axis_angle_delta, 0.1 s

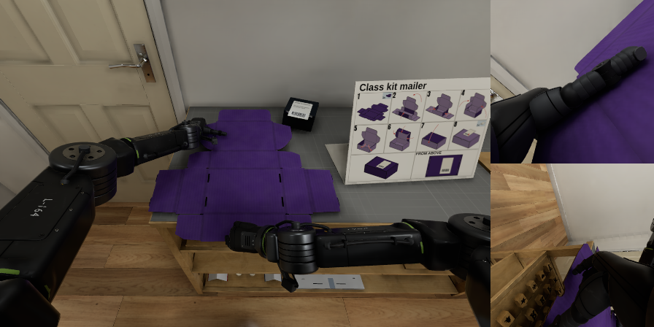R 374 39 2, 56 6 -82, -11 99 0, 57, tips 13 -11 103, 13 81 106, 5 36 62, -8 33 56, -18 32 50. L 771 238 8, 42 4 -91, -90 -9 -42, 10, tips 103 -5 29, 16 -27 83, 5 -28 78, -8 -27 76, -15 -28 69. Base. Head 6 46. Camera 134 9 529, 69 7 -72, 11 -99 0

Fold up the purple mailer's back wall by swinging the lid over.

right position: 0.1 -0.1 0.2; rotation: -0.91 0.28 -0.31 0.4; gripper: 5.5; thumb: 0.0 0.0 0.0; index: 0.1 -0.3 0.1; middle: 0.0 0.0 0.0; ring: 0.0 0.0 0.0; little: 0.0 0.0 0.0
left position: 0.2 -2.0 0.2; gripper: 1.4; thumb: 0.0 0.4 -0.2; index: 0.0 0.1 -0.3; middle: 0.0 0.0 -0.1; ring: 0.0 0.0 -0.2; little: 0.2 -0.2 0.1
base: 0.0 0.0 0.0
